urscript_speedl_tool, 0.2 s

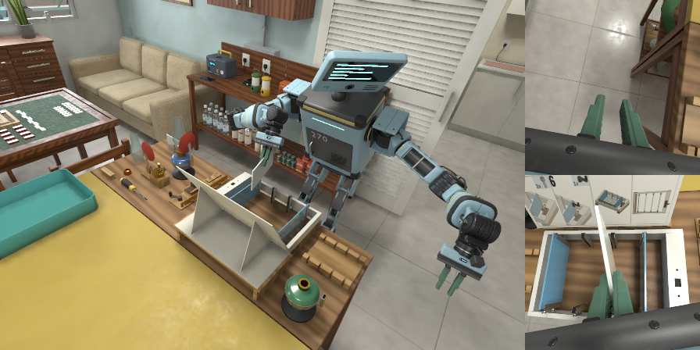R 48 681 1008, -24 82 -52, -91 0 41, 5. L 602 750 499, -28 89 -36, -78 1 63, 22. Base. Camera 942, 4 59 80, 100 -7 0

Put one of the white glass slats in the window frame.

speedl(in_tool([0.047, -0.039, 0.193, -0.39, -0.01, 0.56]), a=5) # right
rq_move(254) # right
speedl(in_tool([0.000, 0.000, 0.000, 0.00, 0.00, 0.00]), a=5) # left
rq_move(204) # left
set_base([0.000, 0.000, 0.00])
